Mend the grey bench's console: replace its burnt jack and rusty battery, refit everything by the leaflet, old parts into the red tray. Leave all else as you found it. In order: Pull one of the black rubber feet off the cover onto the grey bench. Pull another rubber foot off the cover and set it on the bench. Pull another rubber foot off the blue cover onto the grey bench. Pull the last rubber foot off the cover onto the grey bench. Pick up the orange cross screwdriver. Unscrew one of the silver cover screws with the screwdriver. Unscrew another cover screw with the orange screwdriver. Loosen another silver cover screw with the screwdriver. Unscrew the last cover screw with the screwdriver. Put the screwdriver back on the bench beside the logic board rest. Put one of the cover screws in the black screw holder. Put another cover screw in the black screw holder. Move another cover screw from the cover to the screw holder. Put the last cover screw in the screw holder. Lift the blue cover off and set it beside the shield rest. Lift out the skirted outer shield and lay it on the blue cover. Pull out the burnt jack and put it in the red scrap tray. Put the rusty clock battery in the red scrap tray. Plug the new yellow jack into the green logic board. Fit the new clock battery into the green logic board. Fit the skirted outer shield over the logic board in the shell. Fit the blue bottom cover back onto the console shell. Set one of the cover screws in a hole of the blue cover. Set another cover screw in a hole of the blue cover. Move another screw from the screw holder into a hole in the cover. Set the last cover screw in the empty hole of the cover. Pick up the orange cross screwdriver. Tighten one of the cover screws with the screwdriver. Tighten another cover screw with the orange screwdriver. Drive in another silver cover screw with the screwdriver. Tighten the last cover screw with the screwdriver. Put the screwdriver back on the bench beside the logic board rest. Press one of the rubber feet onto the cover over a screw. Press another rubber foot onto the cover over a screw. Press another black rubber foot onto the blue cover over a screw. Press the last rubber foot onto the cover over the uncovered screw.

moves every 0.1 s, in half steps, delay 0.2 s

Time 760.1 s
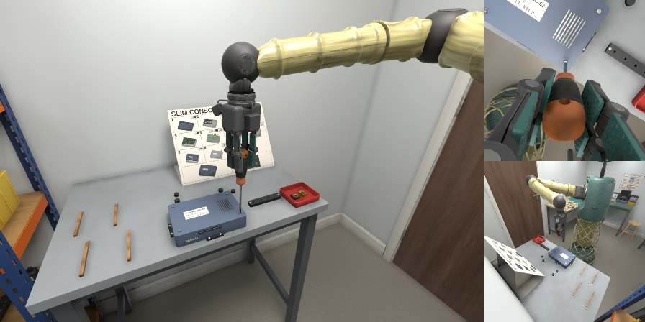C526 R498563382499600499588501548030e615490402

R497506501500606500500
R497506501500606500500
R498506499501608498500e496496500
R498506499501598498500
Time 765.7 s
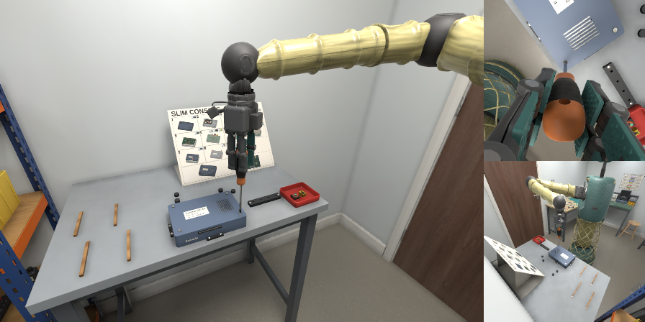C526 R498563382500600498561501579030e615492403

R497508496502608501500e500498500
R496508498500608500500e496500500
R497506501500606500500e500498500
R498506499500606500500
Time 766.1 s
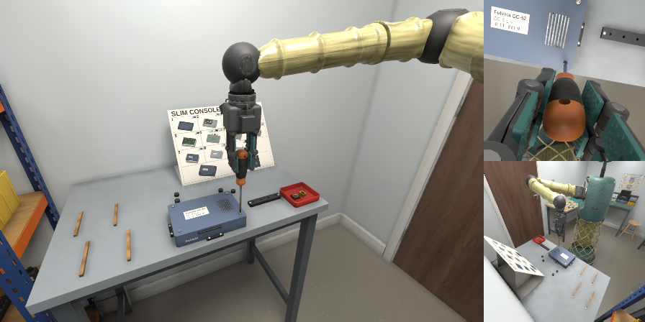C526 R498563382499600499599501513030e615491403

R498506499500608500500
R498508499501600498500
R497506501501564498500
hold
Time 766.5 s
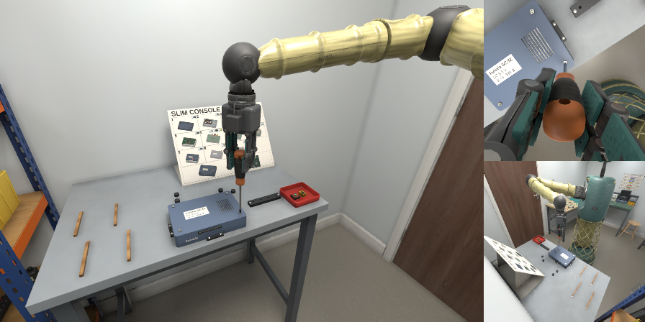C526 R497563382498600500581501442030e615489402

R500506500500506500500
hold
R500506500500498500500
R500498500500480500500e502508501
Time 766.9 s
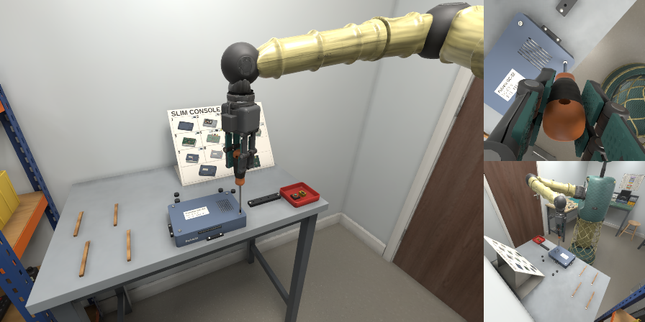C526 R497563381498600500575501434030e615488402

R500490500500458500500
R503488499500432500500
R504492497500412500500
R501498498498402499500e499510502
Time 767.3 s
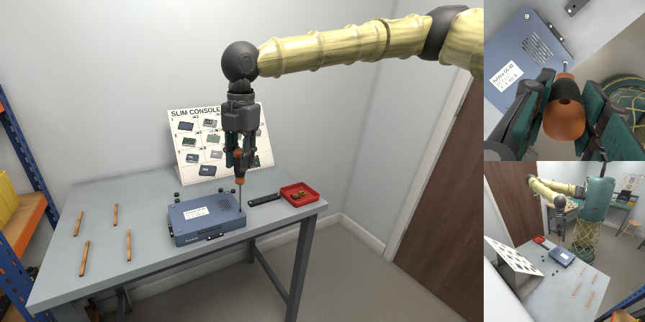C526 R497562382499600500591501459030e615489402

R500500500498400499500
R502500501500400500500
R502498501500400500500e504506502
R503498499500400500500
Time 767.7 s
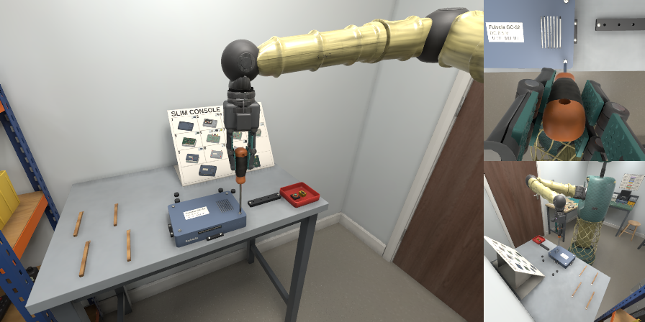C526 R498562382500600498595501531030e616490402

R502500501500398500500
R499500502500396500500e499510502
R499498502500396500500
R500498500500396500500
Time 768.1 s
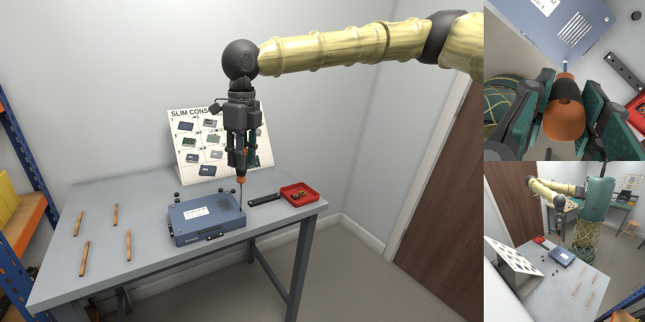C526 R498562382500600499547501588030e615492403

R500498500500396500500
R498500499500396500500e495510502
R497500501501396498500
R499500502501396498500
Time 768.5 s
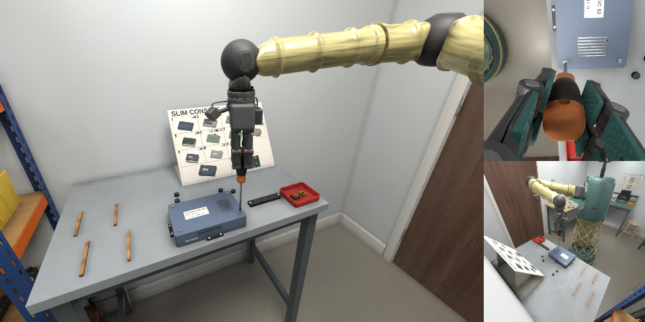C526 R498561383501600500472501596030e615493403

R497498501498396499500
R496498498498394499500e501510503
R496498500500396500500
R496500500500396500500
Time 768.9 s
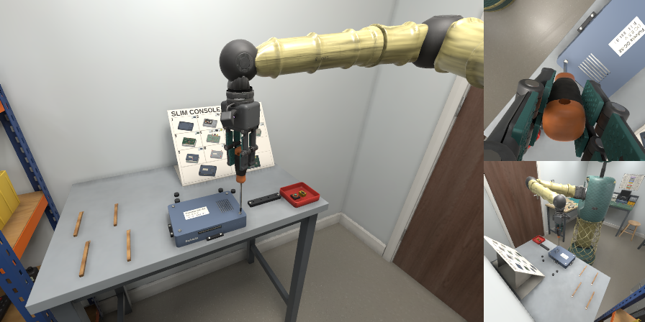C526 R498561383501600501412501548030e614494403

R496498498500394500500
R497498496500394500500e502508501
R497500496500396500500
R499502497498396499500
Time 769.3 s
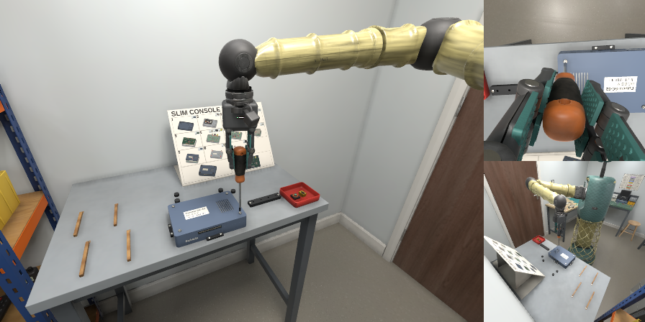C526 R497561383500600502404501472030e614495403

R499506497500394500500e502510501
R500512496500396500500
R500512496500436500500
R498508499500516500500
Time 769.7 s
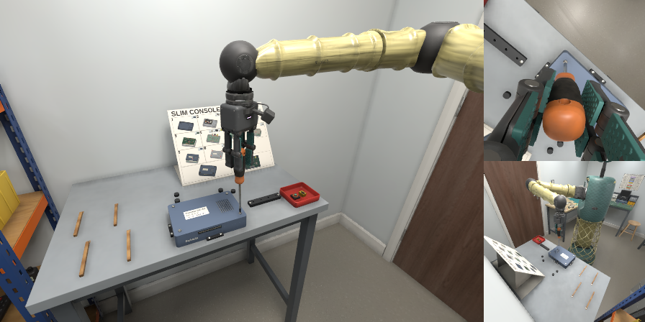C526 R497563382499600501451501413030e615497404

R499508502500578500500
R501508503500602500500e496502500
R502508501500608500500e502504501
R502508501500606500500e502504501
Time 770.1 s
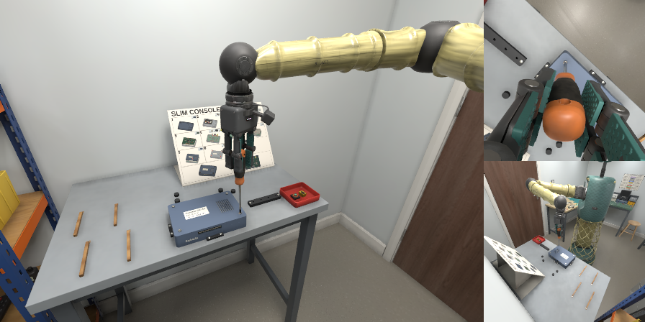C526 R497563383500600502423501437030e614496404

R502508501500606500500
R502508501500608500500
R503508499500608500500
R503508499500608500500
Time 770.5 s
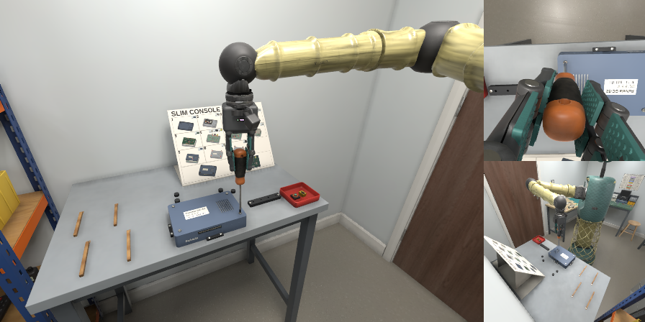C526 R497563383501600501400501509030e614496403

R503508499500606500500e500504500
R503508499500606500500
R504508497500608500500
R502508496500608500500
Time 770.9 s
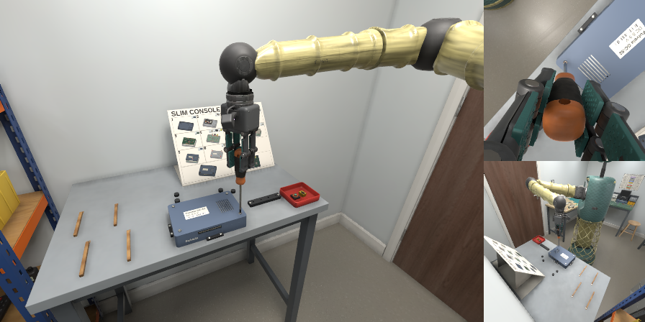C526 R498563383501600500435501576030e615495403

R502508496500608500500e503498499
R499508497500606500500e500502500
R499508497500606500500e500500500
R499508497500606500500e504500500
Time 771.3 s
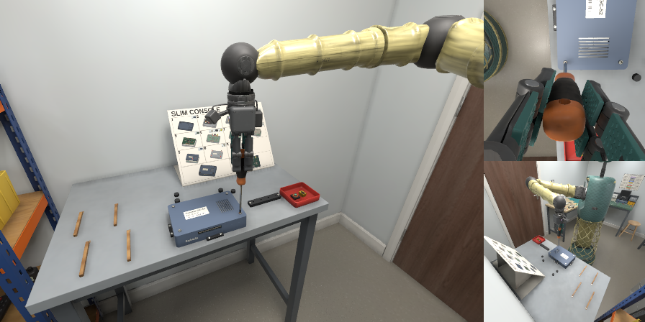C526 R498563382501600499508501600030e615494403

R499508497502606501500
R499508497502606501500
R499508497500608500500
R499508497500608500500e498498499
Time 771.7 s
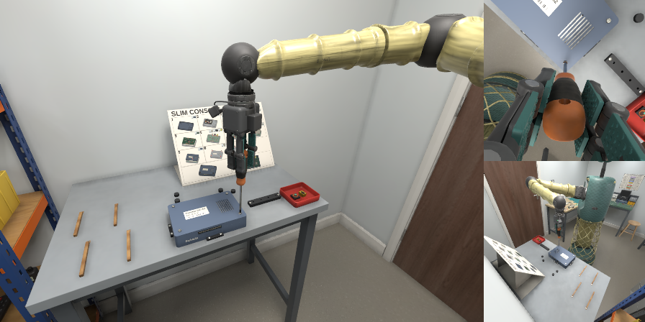C526 R498563382500600499575501566030e615492403

R498508499500606500500
R498508499500606500500
R498508499500608500500e494496499
R496508498501608498500e497496501
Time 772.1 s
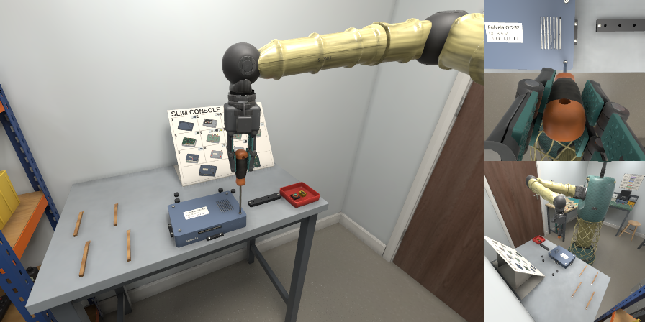C526 R498563382499600499600501494030e616491402

R497508501501600498500e497496501
R497508501500564500500
R500508500500526500500
hold
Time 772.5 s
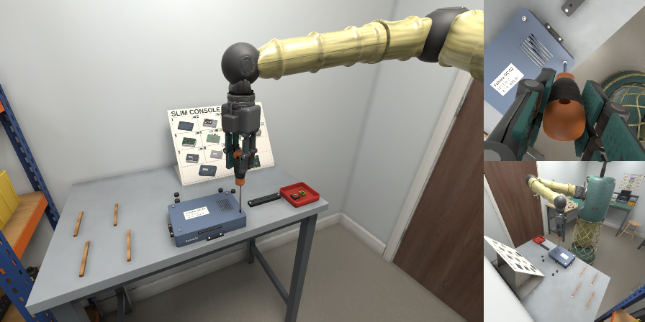C526 R497563382498600500576501435030e615490402

hold
R500498500498480499500
R500490500498456499500
R503488499500430500500
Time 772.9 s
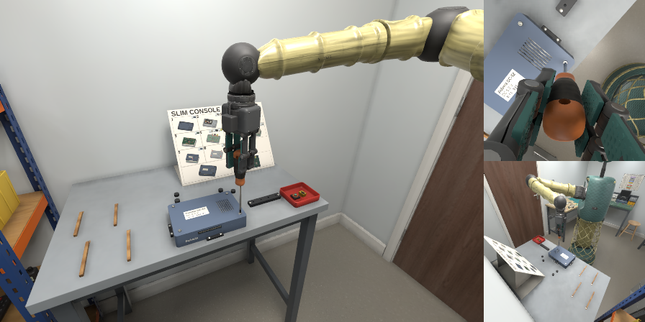C526 R497563382498600500579501438030e615490402

R503492499500410500500e502508501
R501496498500402500500e499512502
R500500500500400500500
R502502501500400500500
